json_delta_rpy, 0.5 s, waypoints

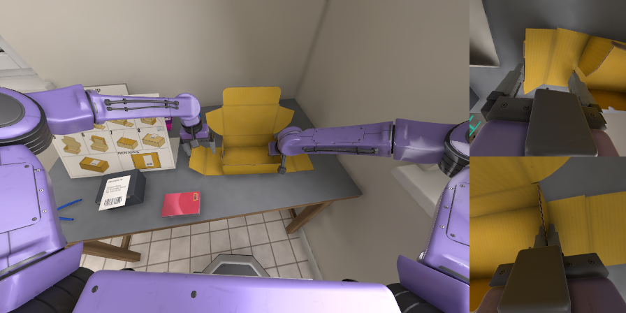R 580 -155 23, 49 5 -87, 10 -100 0, 7. L 538 157 73, 0 -5 -100, 9 -99 5, 92. Base. Camera 123 3 565, 62 2 -78, 4 -100 0

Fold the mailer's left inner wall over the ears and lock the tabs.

{"right": {"position": {"x": 1.1, "y": 1.0, "z": -7.1}, "rotation": {"roll": 0.0, "pitch": 0.0, "yaw": 0.1}}, "left": {"position": {"x": -2.1, "y": 31.1, "z": -32.1}, "rotation": {"roll": -3.5, "pitch": -0.2, "yaw": 0.0}}}
